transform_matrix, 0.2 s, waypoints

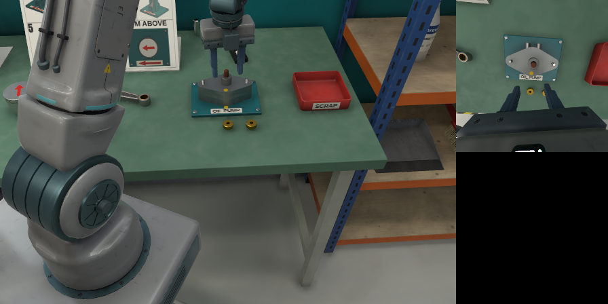R 548 -19 126, 0 0 -100, 58 -82 0, 49. Base. Camera -134 -303 625, 64 26 -73, 38 -92 0
matrix: 0.816 0.578 0.001 0.548 0.578 -0.816 0.000 -0.019 0.001 0.000 -1.000 0.126; gripper: 0.049
base: 0.000 0.000 0.000

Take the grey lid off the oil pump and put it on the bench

matrix: 0.880 0.474 0.001 0.583 0.474 -0.880 0.000 -0.002 0.001 0.000 -1.000 0.121
